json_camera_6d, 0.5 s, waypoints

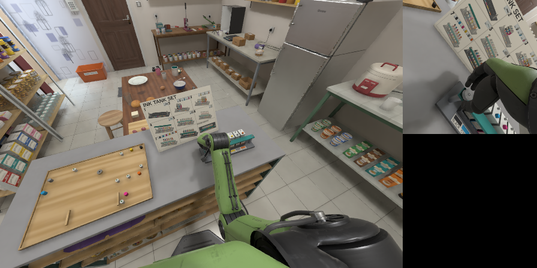R 27 80 719, 19 53 83, -60 -60 52, 31, tips 15 24 124, 24 70 125, 7 70 125, -10 40 66. Base. Camera 683, 0 -66 -75
{"arm": {"position": [0.027, 0.080, 0.719], "rotation": [-0.774, 0.598, -0.209, -0.605, -0.599, 0.524], "gripper": 0.031, "thumb": [0.015, 0.024, 0.124], "index": [0.024, 0.070, 0.125], "middle": [0.007, 0.070, 0.125], "ring": [-0.010, 0.040, 0.066]}, "base": [0.000, 0.000, 0.000]}

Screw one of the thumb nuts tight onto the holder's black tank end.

{"arm": {"position": [0.027, 0.079, 0.719], "rotation": [-0.770, 0.603, -0.209, -0.608, -0.595, 0.526], "gripper": 0.024, "thumb": [0.015, 0.027, 0.124], "index": [0.024, 0.064, 0.125], "middle": [0.007, 0.066, 0.125], "ring": [-0.010, 0.041, 0.065]}, "base": [0.000, 0.000, 0.000]}
